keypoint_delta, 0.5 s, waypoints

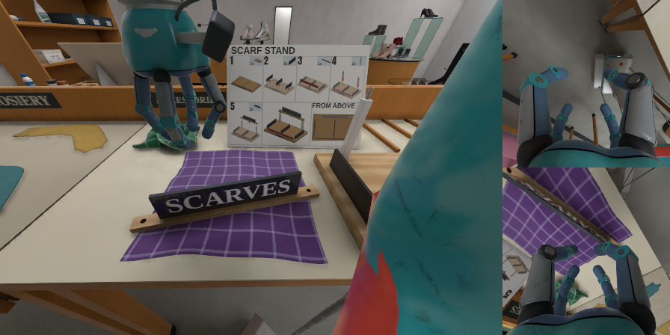R -90 107 220, 0 100 1, -100 0 -6, 36, tips 0 -25 123, 24 0 123, 0 24 123, -24 0 123. L -448 53 -125, 0 100 0, -5 0 100, 70, tips 0 42 123, 42 0 123, 0 -42 123, -42 0 123. Base. Head -48 38. Camera 285, 0 62 79, 100 0 0

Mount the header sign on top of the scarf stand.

R500500500496500500505500500t500500500i500500500m500500500r500500500 L501500501500500496499500505t500500500i500500500m500500500r499500500 B511512312
